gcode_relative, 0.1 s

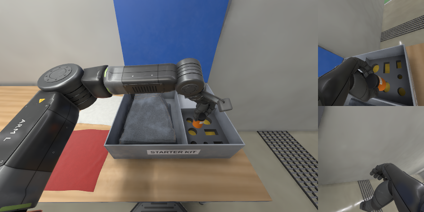R 399 -529 332, 24 -20 -95, 73 -61 31, 78, tips 15 0 124, 21 93 126, 4 93 125, -13 93 122, -27 92 108. L 412 -174 197, 0 0 -100, -53 85 0, 37, tips 15 -20 124, 21 -72 125, 4 -72 125, -12 -65 122, -27 -67 109. Base. Head 0 38. Camera 126 -3 525, 72 0 -69, 0 -100 0

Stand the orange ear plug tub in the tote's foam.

T2 G91 G1 X4.1 Y0.0 Z-10.5 A0.1 B-0.1 C2.0 S21.9
